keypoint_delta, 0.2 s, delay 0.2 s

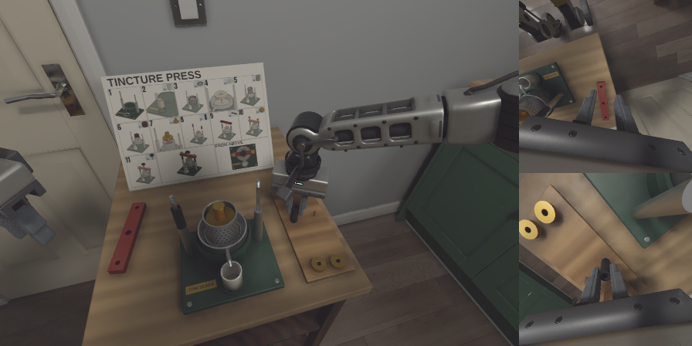R 84 459 374, 0 100 0, -97 0 26, 17. L -319 299 203, 0 100 0, -97 0 26, 30. Base. Camera 1316, 0 68 73, 100 0 0

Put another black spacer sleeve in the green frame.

R500460500492500502507500498 L500500500500500500500500500 B500500500
